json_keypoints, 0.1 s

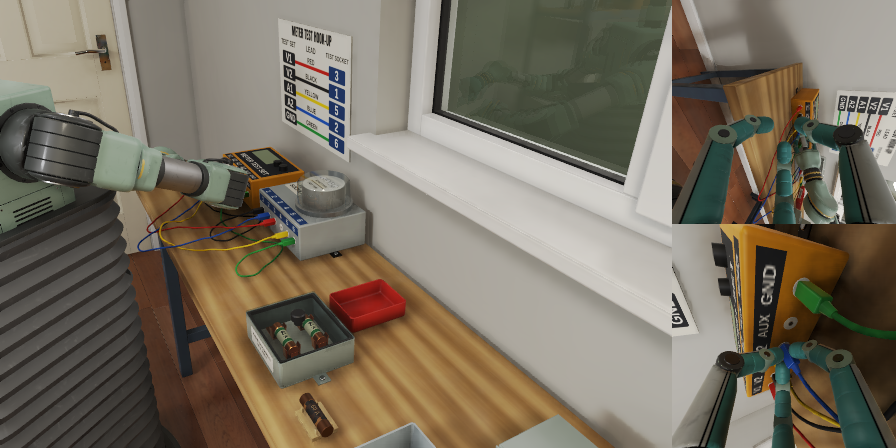R 663 -51 813, 85 -24 -47, -27 55 -79, 11, tips 0 -9 143, 15 7 146, -14 6 145. L 567 302 880, 71 -56 -42, 57 11 82, 28, tips 0 22 146, 19 -11 146, -19 -11 147. Base. Camera -487 -932 1397, 81 39 -45, 43 -90 0
{"right": {"points": [561.2, -22.6, 868.4, 667.7, -59.9, 824.7, 659.3, -42.9, 800.5], "thumb": [0.0, -8.9, 142.9], "index": [14.9, 6.8, 145.6], "middle": [-13.6, 6.0, 145.3]}, "left": {"points": [481.3, 369.7, 929.7, 580.4, 304.7, 899.1, 553.1, 299.3, 860.0], "thumb": [0.0, 22.2, 146.5], "index": [19.1, -11.0, 146.2], "middle": [-19.0, -10.7, 146.5]}, "base": [0.0, 0.0, 0.000]}

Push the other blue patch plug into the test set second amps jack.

{"right": {"points": [540.2, -6.4, 907.7, 651.0, -52.1, 877.1, 635.0, -18.9, 829.2], "thumb": [0.0, -28.9, 145.9], "index": [28.9, 15.8, 146.6], "middle": [-27.6, 16.0, 146.3]}, "left": {"points": [480.5, 370.0, 930.2, 579.5, 305.0, 899.5, 552.3, 299.7, 860.5], "thumb": [0.0, 21.5, 146.7], "index": [18.8, -11.0, 146.0], "middle": [-19.3, -10.2, 146.6]}, "base": [-0.2, 0.1, 0.001]}
